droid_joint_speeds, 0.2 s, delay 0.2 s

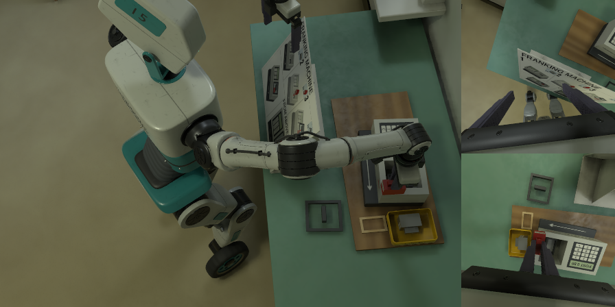R joints -24 134 -9 78 -39 69 18, 426 -553 997, 0 0 -100, 55 84 0, 13. L joints 121 7 -94 75 -61 98 -111, 441 -9 1110, 0 0 -100, 0 -100 0, 128. Torso joints 336. Base. Camera -160 -862 2385, 17 43 -89, 82 -56 -11

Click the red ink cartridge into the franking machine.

[-0.69, 0.01, 0.62, -0.44, -0.06, 0.02, 0.20, 1.00, 0.00, 0.00, 0.00, 0.03, 0.00, -0.01, 0.02, 0.00, 0.007, 0.000, 0.000, 0.00]
